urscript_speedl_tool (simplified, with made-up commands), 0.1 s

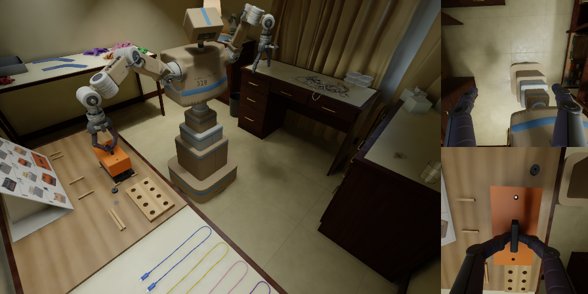R -472 606 718, 0 100 0, 71 1 70, 8, tips 0 -12 145, 0 12 146. L 252 443 1280, 0 100 0, -70 0 -71, 126, tips 0 75 146, 0 -74 147. Base. Camera 1556, 1 64 77, 100 -2 0

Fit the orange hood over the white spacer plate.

right: speedl(in_tool([0.005, -0.002, 0.036, -0.10, -0.02, -0.04]), a=5)
right: rq_move(255)
right: set_thumb([0.000, 0.000, 0.000])
right: set_index([0.000, 0.000, 0.000])
left: speedl(in_tool([0.000, 0.000, 0.000, 0.00, 0.00, 0.00]), a=5)
left: rq_move(0)
left: set_thumb([0.000, 0.000, 0.000])
left: set_index([0.000, 0.000, 0.000])
set_base([0.000, 0.000, 0.00])
